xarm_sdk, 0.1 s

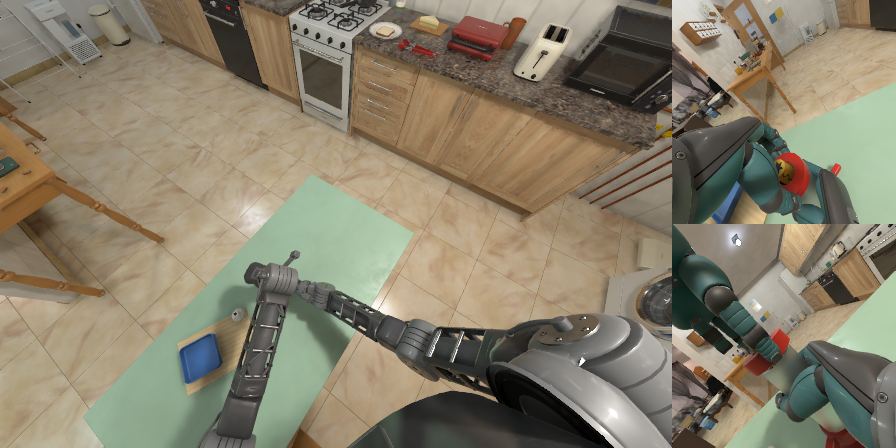R 480 114 920, 18 96 -20, 98 -19 0, 0, tips 16 41 121, 21 59 122, 5 49 123, -12 56 119. L 479 78 992, -1 -1 -100, -78 -63 1, 51, tips 14 -9 124, 25 -75 125, 6 -75 125, -11 -43 56. Base. Camera 214 -32 1740, 38 -23 -90, -51 -86 0
right.set_servo_cartesian([479.6, 113.5, 919.8, -179.3, -78.5, 78.5])
right.set_gripper_position(0)
right.move_thumb(16.0, 41.1, 120.8)
right.move_index(20.6, 59.5, 121.8)
right.move_middle(4.7, 49.3, 122.7)
right.move_ring(-11.8, 56.3, 118.6)
left.set_servo_cartesian([479.0, 78.4, 991.8, 179.4, -0.2, -51.2])
left.set_gripper_position(452)
left.move_thumb(14.2, -9.0, 124.2)
left.move_index(24.7, -74.9, 125.1)
left.move_middle(6.1, -75.2, 124.6)
left.move_ring(-10.8, -42.8, 55.9)
base.move(0.0, 0.0, 0.0)

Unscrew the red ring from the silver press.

right.set_servo_cartesian([479.2, 112.1, 919.8, -179.3, -78.3, 78.3])
right.move_thumb(18.3, 65.0, 110.0)
right.move_index(20.8, 50.7, 119.3)
right.move_middle(5.0, 44.2, 121.0)
right.move_ring(-12.1, 53.8, 118.3)
left.set_servo_cartesian([476.1, 80.1, 987.7, 180.0, 1.1, -46.5])
left.set_gripper_position(318)
left.move_thumb(17.2, -51.2, 113.4)
left.move_index(21.8, -54.6, 120.1)
left.move_middle(5.7, -57.1, 118.6)
left.move_ring(-10.6, -42.5, 56.1)
base.move(0.1, -0.1, 0.0)
